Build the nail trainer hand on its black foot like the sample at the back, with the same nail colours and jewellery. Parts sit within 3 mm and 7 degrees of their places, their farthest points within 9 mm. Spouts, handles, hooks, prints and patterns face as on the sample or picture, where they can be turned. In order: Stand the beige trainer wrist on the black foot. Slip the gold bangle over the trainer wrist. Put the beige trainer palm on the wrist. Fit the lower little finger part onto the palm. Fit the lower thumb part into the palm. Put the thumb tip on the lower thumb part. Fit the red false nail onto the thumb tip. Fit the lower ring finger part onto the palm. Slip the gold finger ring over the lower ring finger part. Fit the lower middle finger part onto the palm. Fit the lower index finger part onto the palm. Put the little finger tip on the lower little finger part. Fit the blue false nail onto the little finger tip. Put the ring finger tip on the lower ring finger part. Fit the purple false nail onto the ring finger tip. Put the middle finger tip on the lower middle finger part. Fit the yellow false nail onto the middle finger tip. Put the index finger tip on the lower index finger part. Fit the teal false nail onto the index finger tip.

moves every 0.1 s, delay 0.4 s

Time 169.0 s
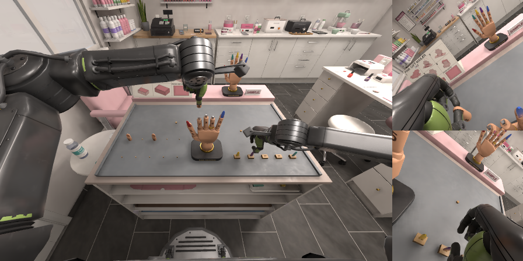C546 R561614336499600500509500600009t518530606i518564608m507544574r490541566l479539560e624551271 L503567351498599517505517402000t517465606i519445608m506455563r490458556l478458551e427529307 E499546

hold
L499501499
hold
hold
R500506500500500499500t499505500i500495500 L499501499498496499500
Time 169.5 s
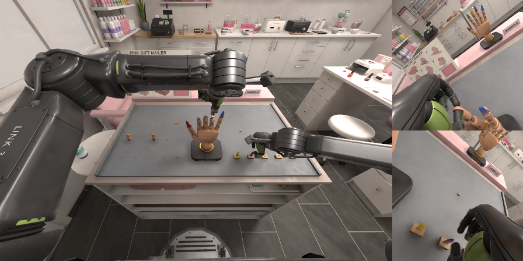C546 R564620335500600499509501600009t518530606i518564608m507544574r490541566l479539560e624554269 L514571346497599516510516402000t517465606i519445608m506455563r490458556l478458551e440529309 E499546

R499512500501501499500 L499504499497494499500
R499513500t500504500 L499506500498496500500
R500510500t500502500i500495500 L499507500
R499505499 L499507499
Rt500502500i501495500 L499507498
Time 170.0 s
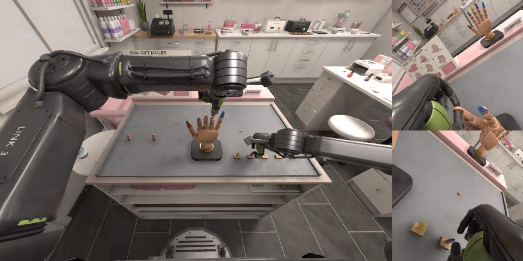C546 R564622335501600500509500600006t517532606i518562608m507544574r490541566l479539560e624554270 L514572346497599514513514402000t517465606i519445608m506455563r490458556l478458551e441529309 E499546

Rt500502500i501495500 L499509498
R499499499t500502500i500495500 L499511499500501500500
Rt500503500i500497500 L500512499
Rt500502498i500497498 L499512499
Rt501509494i502491493m500500498r500500497l500501498
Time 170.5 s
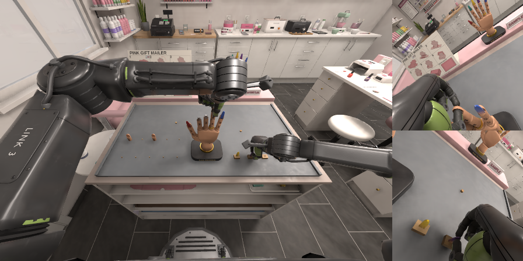C546 R564626335501600500510500600000t517536606i519555608m507544574r490541566l479539560e624556271 L514575346497599513515513402000t517465606i519445608m506455563r490458556l478458551e442531310 E499546

Rt503515489i504485488m500500497l501500497
Rt503517489i504483487r500500497 L499504500
Rt503517489i504482487m500500497r500500497l501500497 L498498500
Rm500500497r500500497 L498497500
Rm500500497r500500497l500500498
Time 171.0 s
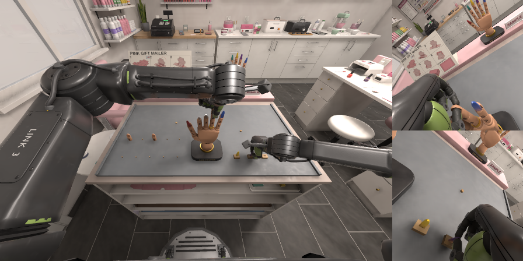C546 R564626336501600501510499600000t517538606i519552608m507544573r490541565l479539559e624556272 L515577347497599514515514402000t516463603i519444608m506455563r490458556l478458551e442533311 E499546

Rm500500497r500500497l500500498
hold
Rm500500497r500501497l500501498
hold
Rm500500497l500501498
